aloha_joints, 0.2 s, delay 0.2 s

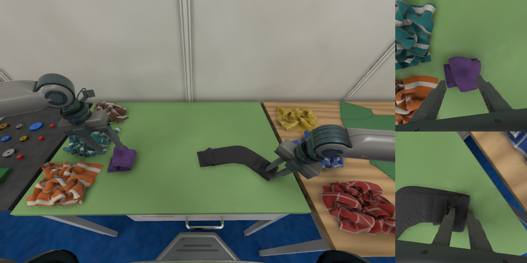R joints 95 73 -117 141 -112 64 -64, 410 -307 817, 15 15 -98, -68 -70 -22, 27. L joints 103 69 -106 127 93 -80 66, 464 342 905, 1 -8 -100, 14 -99 8, 70. Torso joints 650. Base. Head 0 48. Camera 133 0 1373, 67 0 -75, 0 -100 0
[1.800, 1.203, -1.851, 2.224, 1.624, -1.392, 1.150, 0.55, 1.665, 1.266, -2.037, 2.456, -1.955, 1.118, -1.110, 0.21, 0.650, 0.000, 0.000, 0.000, 0.001, 0.838]

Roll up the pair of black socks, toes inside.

[1.800, 1.203, -1.851, 2.223, 1.625, -1.393, 1.149, 0.55, 1.640, 1.316, -2.029, 2.464, -2.004, 1.029, -1.130, 0.08, 0.650, 0.000, 0.000, 0.000, 0.001, 0.838]
